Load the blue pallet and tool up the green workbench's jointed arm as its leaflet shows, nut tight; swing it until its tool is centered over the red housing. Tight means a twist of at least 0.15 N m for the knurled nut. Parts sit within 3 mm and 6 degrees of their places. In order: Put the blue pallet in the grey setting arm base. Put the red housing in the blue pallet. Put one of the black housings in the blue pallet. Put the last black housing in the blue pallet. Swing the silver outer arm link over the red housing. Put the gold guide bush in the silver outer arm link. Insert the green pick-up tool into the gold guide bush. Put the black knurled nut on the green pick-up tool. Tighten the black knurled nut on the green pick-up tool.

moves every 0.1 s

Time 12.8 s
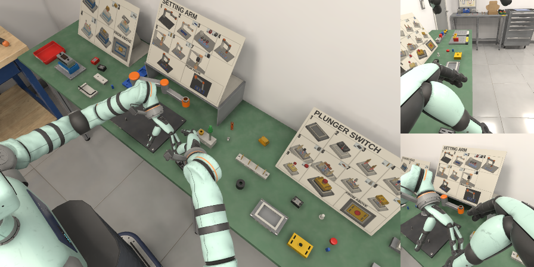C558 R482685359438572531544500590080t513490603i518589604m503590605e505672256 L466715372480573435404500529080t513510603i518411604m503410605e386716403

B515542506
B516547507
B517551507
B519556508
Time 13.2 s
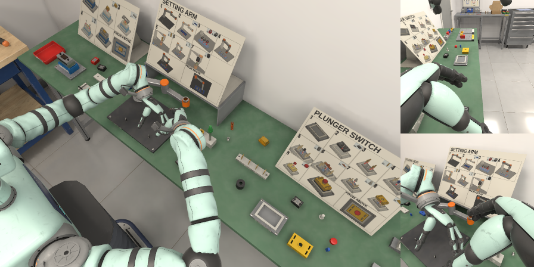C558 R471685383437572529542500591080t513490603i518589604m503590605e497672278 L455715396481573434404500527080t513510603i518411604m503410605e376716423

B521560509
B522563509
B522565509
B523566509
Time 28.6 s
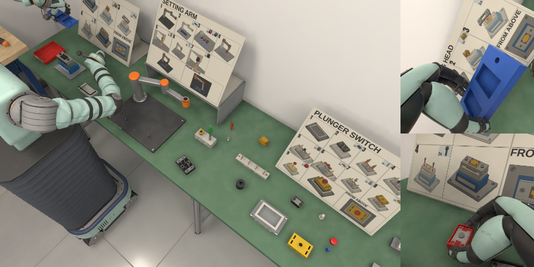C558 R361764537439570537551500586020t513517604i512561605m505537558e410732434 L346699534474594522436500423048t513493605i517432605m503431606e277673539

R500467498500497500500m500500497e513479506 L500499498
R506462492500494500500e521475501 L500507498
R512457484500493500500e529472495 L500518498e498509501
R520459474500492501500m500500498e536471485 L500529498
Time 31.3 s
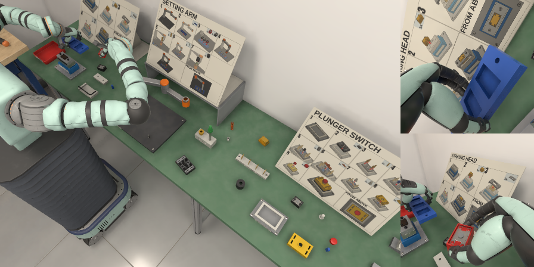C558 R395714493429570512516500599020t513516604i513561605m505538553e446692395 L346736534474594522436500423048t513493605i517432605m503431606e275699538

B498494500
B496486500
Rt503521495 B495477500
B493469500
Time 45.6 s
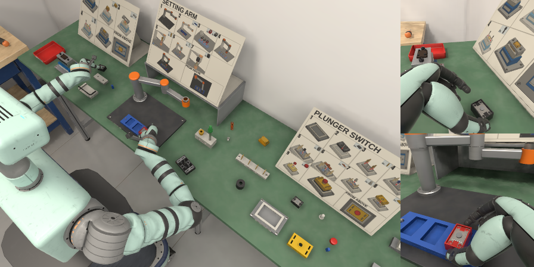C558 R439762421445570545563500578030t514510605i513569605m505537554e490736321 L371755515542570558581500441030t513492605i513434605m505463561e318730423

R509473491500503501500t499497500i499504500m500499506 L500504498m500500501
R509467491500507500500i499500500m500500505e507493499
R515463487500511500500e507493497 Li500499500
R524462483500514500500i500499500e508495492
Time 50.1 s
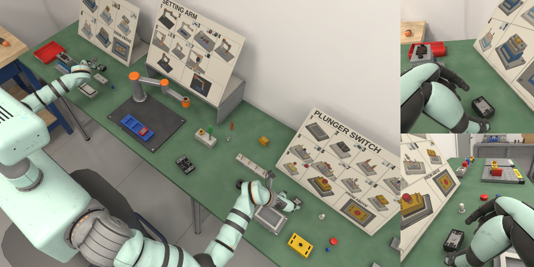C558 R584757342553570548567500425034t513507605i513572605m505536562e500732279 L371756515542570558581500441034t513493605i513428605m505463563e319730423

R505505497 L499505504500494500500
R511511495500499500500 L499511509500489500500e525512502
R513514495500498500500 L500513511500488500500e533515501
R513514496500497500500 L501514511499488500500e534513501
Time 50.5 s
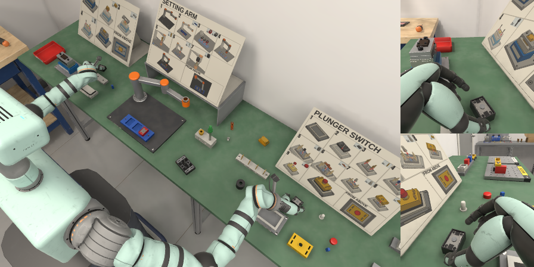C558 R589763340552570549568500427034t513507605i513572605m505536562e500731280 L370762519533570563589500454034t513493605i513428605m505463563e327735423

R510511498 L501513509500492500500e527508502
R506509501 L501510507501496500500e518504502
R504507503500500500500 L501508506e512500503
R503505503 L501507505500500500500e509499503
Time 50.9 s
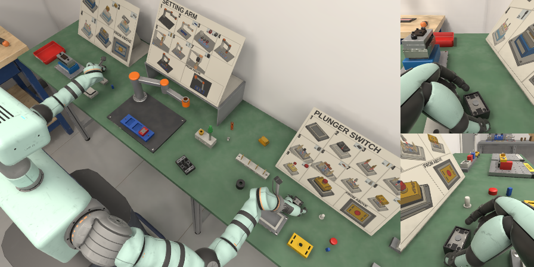C558 R592767341552570549569500428034t513507605i513572605m505536562e501731283 L371767523530570565591500459034t513493605i513428605m505463563e336737424

R501502502 L500504503
hold
hold
hold
R499499499t500502500i500497500 Lt500497500i500503500
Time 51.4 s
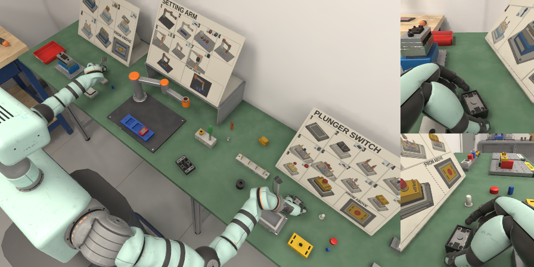C558 R592768342552570549569500428034t513507605i513572605m505536562e501731284 L371768524530570565591500458034t513493605i513428605m505463563e337736425

Rt500505500i500495500 Lt500495500i500505500
Li500505500
Rt500504500i500495500 Lt500495500i500505500
Rt500504500i500495500 Lt500496500i500505500
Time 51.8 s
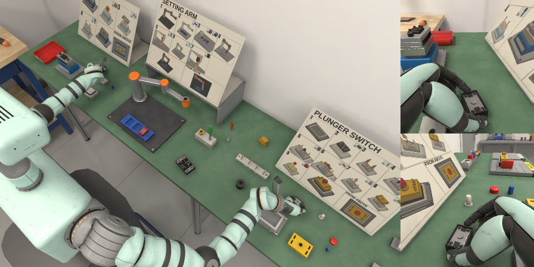C558 R592768342552570549569500428027t513511605i513566605m505536562e501731284 L371768524530570565591500458026t513488605i513434605m505463563e337736425

Rt500504500i500495500 Lt500496500i500505500
Rt500504500i500495500 Lt500496500i500505500
Rt500504500i500495500 Lt500496500i500505500
Rt500501500i500498500 Lt500497500i500503500
Rt500506499i501494499m500500499 Lt500492499i501508499m500500498
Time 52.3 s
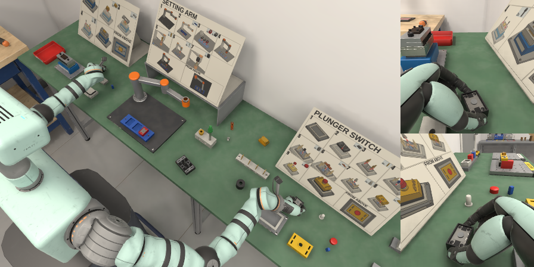C558 R592768342552570549569500428022t513514605i513562606m505536562e501731284 L371768524530570565591500458022t513485605i513438606m505463562e337736425

Rt500511498i501489498m500500497 Lt500487497i501513497m500500497
Rt501514498i502486497
R499496499m500500497 L499497499t501485497i502515497m500500497
R499489499t501515497i501485496m500500497 L499489499m500500497
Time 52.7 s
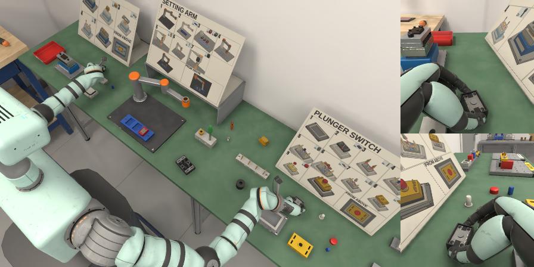C558 R592768342552570549569500428020t513516605i513561605m505536559e501731284 L371767524530570565591500458020t513484604i513439605m505463559e337736425

R499481499 L499479499i502514497
R499474499500497500500m500500497 L499472499500504500500m500500497
R499468499500494500500e507487488 L499467498500510500500
R492462503500490500500e507484482 L502461491500517500500e472488501
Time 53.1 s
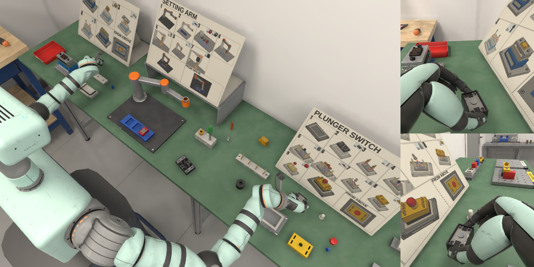C558 R592758342549570551572500431020t513515605i512561605m505537556e503727280 L372757523534570562588500452020t513484604i513439606m505463556e333735425

R482460507500486500500m500500498 L507457483500522500500m500500498e466486499
R470467513500485500500 L513462471500524500500e467489495
R460475518500485500500 L519469463500524500500e470492493
R457480520500485500500m500501499 L523477458500524500500t502485497m500499498e473492492
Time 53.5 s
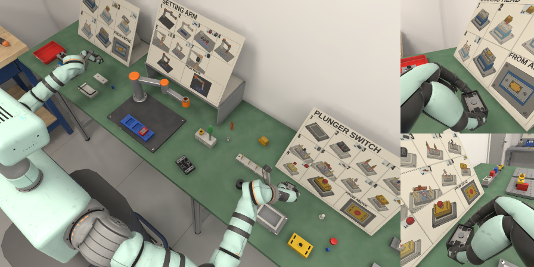C558 R577743349536570561586499449020t513515605i512560605m505537554e503723271 L379739509555570546563501423020t513484604i513439606m505463554e318730423

R456483521500485501500 L524484456499524499500
R455486522500485501500 L525490455499525499500
R454488522501485500500 L526496454499525500500
R454492522501485500500e499499496 L526498454500524500500
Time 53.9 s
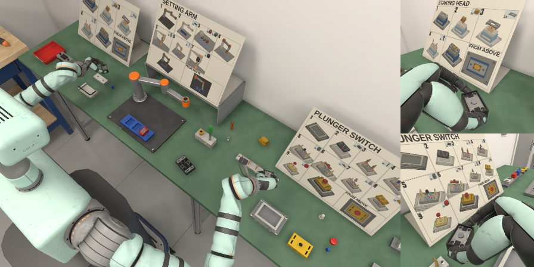C558 R557737359522570568595499469021t513515605i512560605m505537553e502723267 L391736488567571523532501405021t513484604i513439606m505462552e309728419

R453495523500484501500 L526499454499524499500
R453497523500484501500 L526500453499524499500e488492497
R454498523500485500500 L526500453499524499500
R453498523501485501500 L526501454499524500500
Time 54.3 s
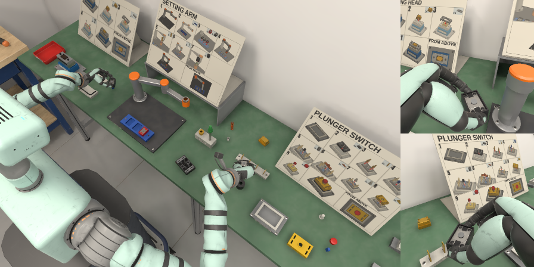C558 R537736369507570571600499491021t513515605i512560605m505537553e502724268 L403737467571571498497500400021t513484604i513439606m505462552e304725417

R453498523501485501500e500505509 L527503454499524500500
R453499523500485500500e501504512 L526509456499524499500
R453499523500485500500 L525516457499525499500
R453499523500485501500 L523523460500524500500
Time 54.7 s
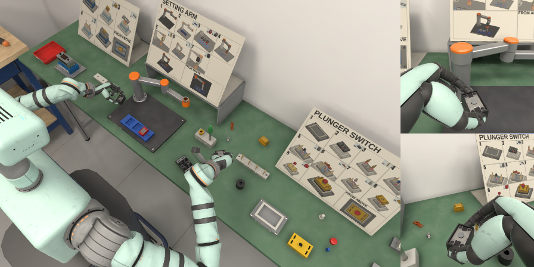C558 R516737379491571570599499513021t513515605i512560605m505537553e502727273 L414743448565571473462500407021t513484604i513439606m505462552e305725418

R453498523501485501500 L521528464500523500500
R453498523501485500500 L516529474499520499500
R453499523500485500500e500506524 L510528484499517500500
R454500523500485501500 L505523492500511500500
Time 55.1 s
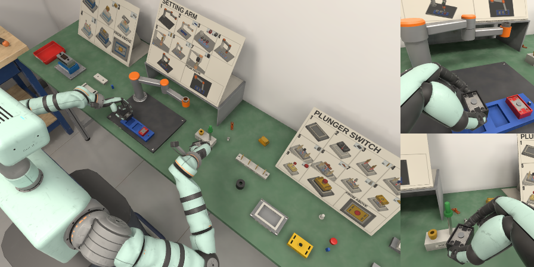C558 R495737390476570567594499535021t513515605i512560605m505537553e501731283 L420755437555571456438500421021t513484604i513439606m505462552e309728419

R454501523500485501500 L501516498
R453503523500485500500 L499508499500501500500
R453506523501485500500
R455509522501485501500t500514497i503486497
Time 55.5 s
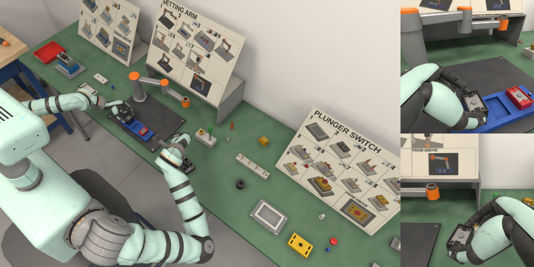C558 R477739399463570561585499552021t513515605i512560605m505537553e498735295 L420759437555571455437500423021t513484604i513439606m505462552e309729419

R456511522500485501500e492505526
R458513521500486500500e492504526
R460514520500486500500
R466513517500488501500
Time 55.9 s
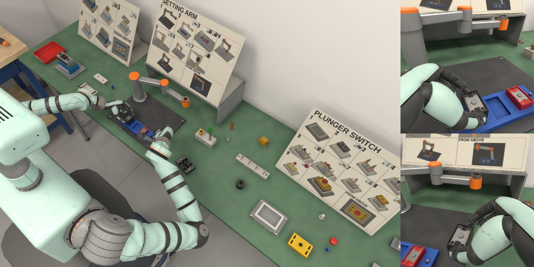C558 R456746410450571550570500571021t512515604i513561605m505537553e494738306 L420759437555571455437500423021t513484604i513439606m505462552e309729419

R473511513501491501500
R480508509501493500500
R487505505500495500500
R494502502
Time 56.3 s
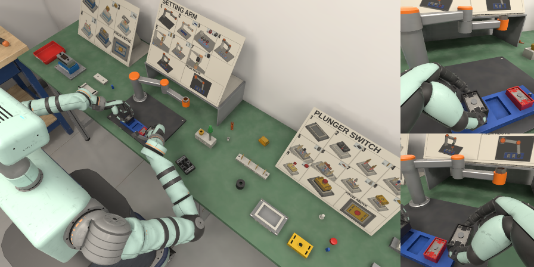C558 R448750414445570545563500577021t512515604i514561605m505537553e491740312 L420759437555571455437500423021t513484604i513439606m505462552e309729419

hold
hold
Rt502515497i501486497
hold
hold
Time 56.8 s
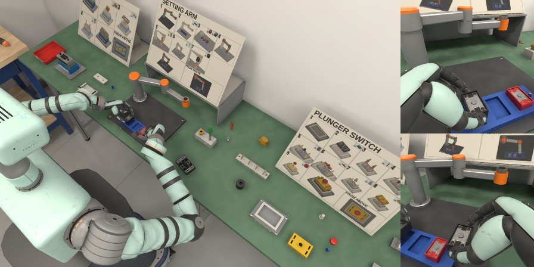C558 R448750414445570545563500577021t512516604i513561605m505537553e491740312 L420759437555571455437500423021t513484604i513439606m505462552e309729419

R501498498 L501498498
hold
hold
hold
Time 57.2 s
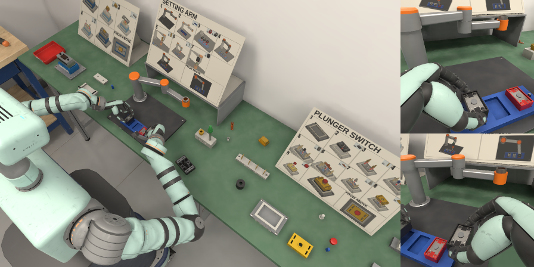C558 R448749414445570545563500577021t512516604i513561605m505537553e491740312 L420759437555571455437500423021t513484604i513439606m505462552e310729419

L500502499
L500505499
L500505498
L500504498
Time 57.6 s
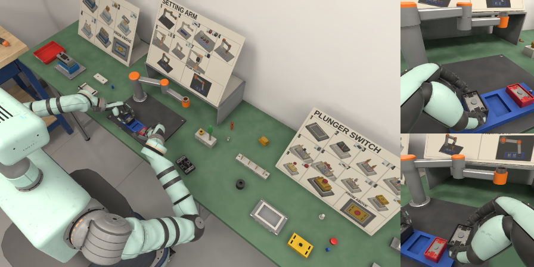C558 R448749414445570545563500577021t512516604i513561605m505537553e491740312 L420761437555571455437500423021t513484604i513439606m505462552e310730418

L500503499
Rt503515497 L499501499
L499501499
L500501499
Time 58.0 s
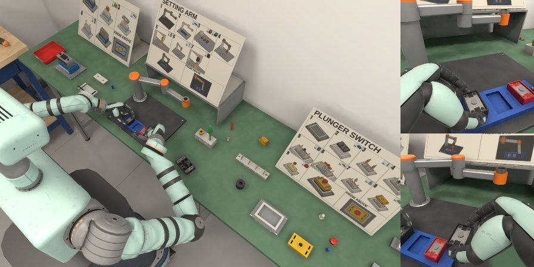C558 R448749414445570545563500577021t514516604i513561605m505537553e491740312 L420763437555571455437500423021t513484604i513439606m505462552e310730418

L500502499
L500503499
hold
hold
hold
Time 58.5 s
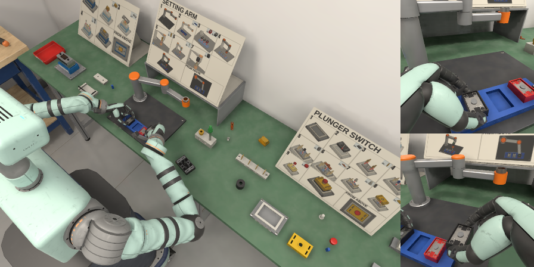C558 R448749414445570545563500577021t514516604i513561605m505537553e491740312 L420764437555571455437500423021t513484604i513439606m505462552e310731417

R493499504 Lt501493499i500507499
R485500511 Lt500501500i500501500
R478501517 L500499499i500499500
R472501522e481503527 Lt500501500i500498500
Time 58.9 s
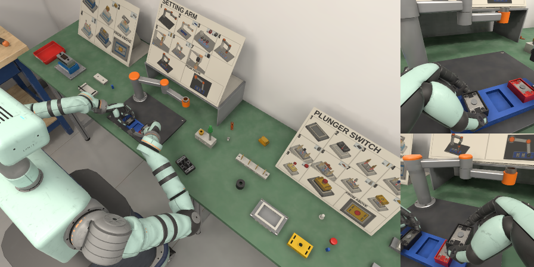C558 R442750419445570545563500577021t514516604i513561605m505537553e486741318 L420764437555571455437500423023t513486604i513438606m505462552e310731417

R469501524e478501530 Lt500501500i500497500
R471502523e477501527 L499498499t500502500i500497500
R480510515t500514497e482503515 L496491502t500509500i500490500m500501504
R490516507e489505504 L493482504t500507500i500490500m500500505
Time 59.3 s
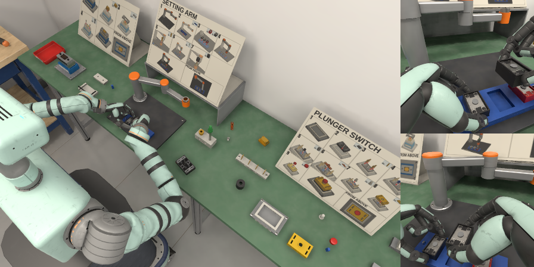C558 R431753428445570545563500577021t514516604i513561605m505537553e478742328 L419763438555571455437500423028t513489605i513434606m505463553e309730418

R496515501e494505499 L492474504500497500500i500494500m500500505
R500511498e498503497 L494469504500494500500m500500505
R500505498 L501461503500490500500t499500500m500500504
L510456501500487500500m500501504
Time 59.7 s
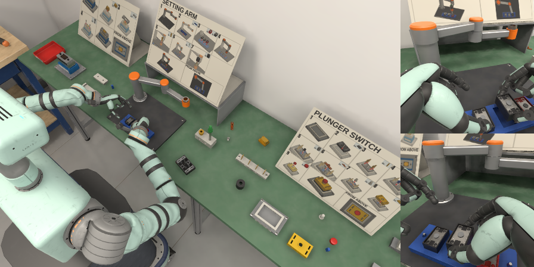C558 R430759429445570545563500577021t513516604i513561605m505537553e476743328 L417750440558571460444500417036t513494604i513428606m505463560e307724420

L522458501500485500500e526509512
R501499499 L533462500500485500500
L539463500500486500500
L539464499501486500500
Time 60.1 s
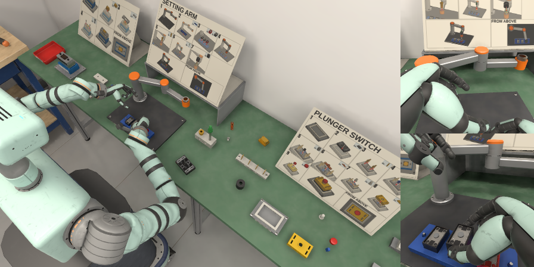C558 R430759429445570545563500577021t513516604i513561605m505537553e476743328 L430733442565571474463499407035t512493605i513428606m505464562e323727427

L537465499501486500500
L534467498500486500500
L529472498500488500500
L524477498501491500500
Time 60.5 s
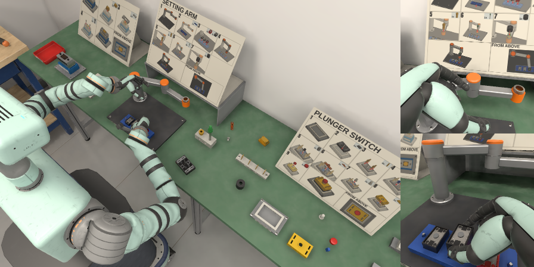C558 R430759429445570545563500577021t513516604i513561605m505537553e476743328 L444721442569571486481500402035t512493605i513428606m505464562e346725434

L517483499501493500500
L511488499500495500500
L506493498
L501497499
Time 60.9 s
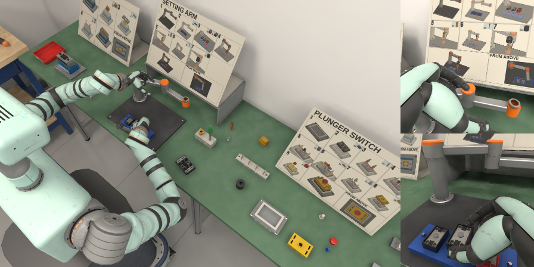C558 R430759429445570545563500577021t513516604i513561605m505537553e476743328 L451714442570571493490500400035t512493605i513428606m505464562e356722435

hold
hold
R500502498
R499505498500499500500
